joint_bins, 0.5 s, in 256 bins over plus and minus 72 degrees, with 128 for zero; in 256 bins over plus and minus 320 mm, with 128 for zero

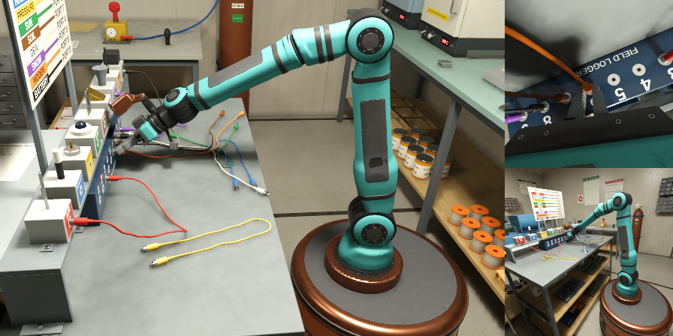R joints 11 6 114 69 17 -67, 838 -86 863, 81 12 -57, -3 98 17, 13. Base. Camera 594 1147 1521, -10 -86 -51, -99 10 4

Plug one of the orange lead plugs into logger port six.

128 128 129 132 128 125 82 128 128 128
